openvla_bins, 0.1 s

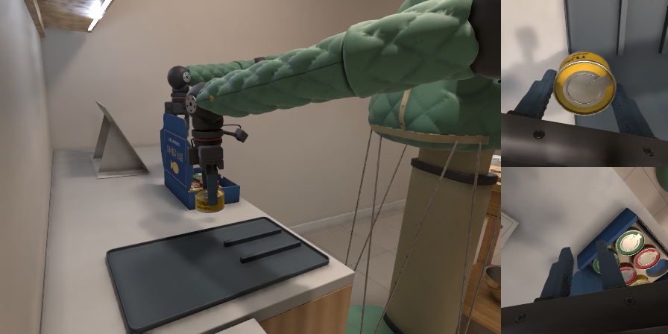R -264 -127 1165, 1 99 15, 100 0 -6, 28. L -95 64 706, 0 96 26, 29 25 -92, 65. Base. Camera 1204, 5 -97 -25

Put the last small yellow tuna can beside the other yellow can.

128 128 128 128 128 128 65 136 124 147 130 110 123 127 128 128 128
